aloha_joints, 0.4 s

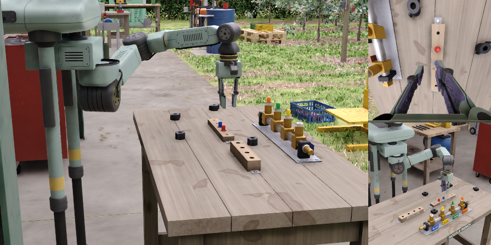R joints -79 107 77 104 70 98 53, 653 190 115, 1 0 -100, -99 -15 -1, 28. Torso joints 607. Base. Camera 473 -1619 518, 1 97 -26, 100 -1 -1
[-1.382, 1.867, 1.339, 1.820, 1.229, 1.704, 0.925, 0.23, 0.607, 0.000, 0.000, 0.000]

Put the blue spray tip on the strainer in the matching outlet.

[-1.464, 1.822, 1.361, 1.919, 1.260, 1.673, 0.924, 0.23, 0.607, 0.000, 0.000, 0.000]
